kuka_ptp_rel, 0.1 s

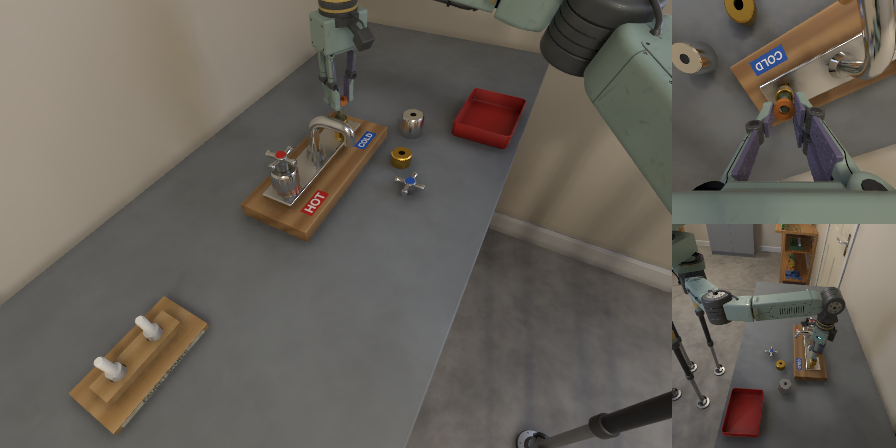R joints 52 101 -86 63 -81 98 -148, 826 -218 878, 0 0 -100, 34 94 0, 25. Torso joints 573. Base. Camera 445 286 1243, 40 -50 -77, -80 -60 -3

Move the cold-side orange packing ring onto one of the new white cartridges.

PTP_REL {A1 -0.55, A2 1.02, A3 0.63, A4 0.48, A5 0.75, A6 0.92, A7 1.29}
GRIP(20.4)
